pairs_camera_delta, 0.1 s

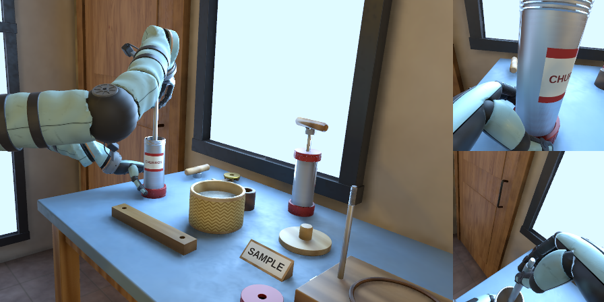R -187 -125 1007, -42 78 45, 44 -26 86, 2, tips 13 31 104, 17 44 105, 3 48 105. L -205 102 1063, 64 75 -16, -44 19 -88, 61, tips 13 -4 104, 18 -77 106, 4 -78 105. Base. Camera 387, 7 -97 -24

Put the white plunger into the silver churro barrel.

R: position x=-2 y=+41 z=+10 rotation rx=+0.0 ry=-0.5 rz=+0.0 grip=-2 thumb thumb_x=+1 thumb_y=+17 thumb_z=-6 index index_x=+0 index_y=-8 index_z=-4 middle middle_x=+1 middle_y=-10 middle_z=-5 | L: position x=+0 y=+0 z=+0 grip=-15 thumb thumb_x=+2 thumb_y=-27 thumb_z=-3 index index_x=+0 index_y=+18 index_z=+0 middle middle_x=+0 middle_y=+9 middle_z=-1 | base forward=+0 left=+0 turn_left=+0.0
